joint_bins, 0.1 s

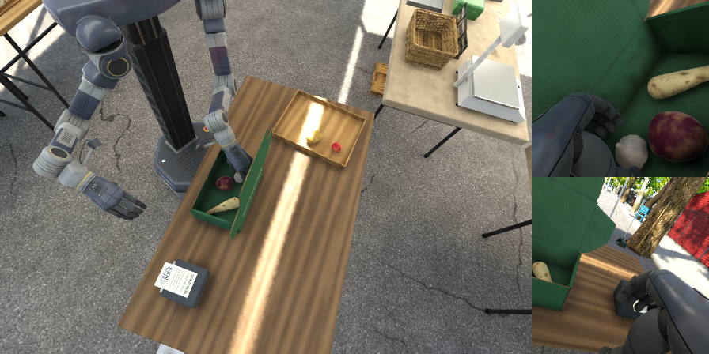R joints 96 51 -56 95 85 -75 -26, 441 -449 188, 29 25 -92, 93 13 33, 62, tips 15 8 125, 21 86 126, 4 85 125, -12 86 122, -27 88 109. L joints -30 36 -16 74 -19 -75 42, 548 -98 47, 12 -1 -99, -99 7 -12, 55, tips 15 -12 125, 21 -81 126, 4 -82 126, -13 -82 122, -28 -84 109. Torso joints 539. Base. Camera 909 -422 1015, -26 36 -90, 72 69 7

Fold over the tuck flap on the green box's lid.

128 128 128 128 128 128 128 166 128 128 128 128 128 128 128 128 128 128 128 128 128 128 128 126 129 126 135 122 124 131 132 128 124 128 128 131 128 128 129 128 128 128 128 128 128 128 128 128 128 128
